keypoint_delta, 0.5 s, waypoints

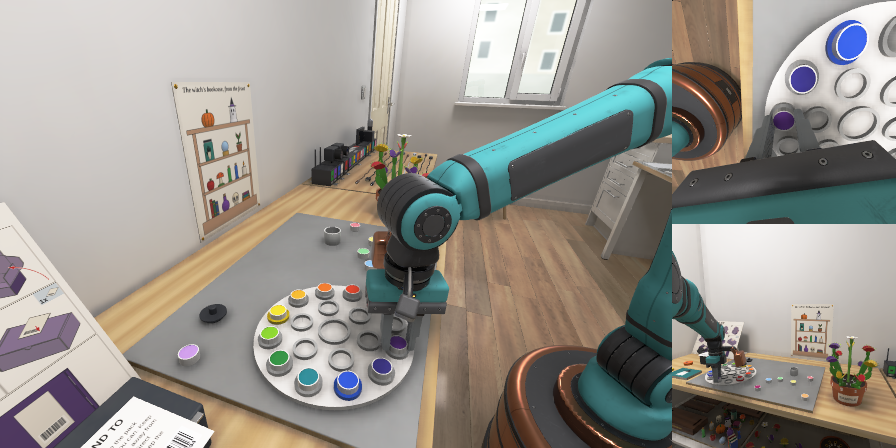R 107 376 375, 0 100 0, -100 0 -1, 28. Camera 417, 1 42 91, 100 -2 0

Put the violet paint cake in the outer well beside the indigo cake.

R500498500523501500478501499
